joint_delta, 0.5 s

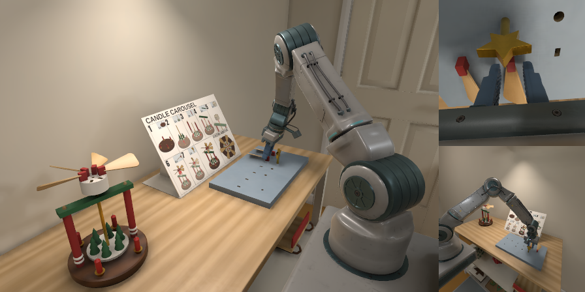R joints 31 47 -26 95 48 41 -84, 479 -415 51, 25 0 -97, 0 100 0, 26. Torso joints 545. Base. Camera 58 556 544, 51 -76 -40, -83 -56 -1

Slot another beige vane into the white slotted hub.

R503495502502502501497474 B500500500
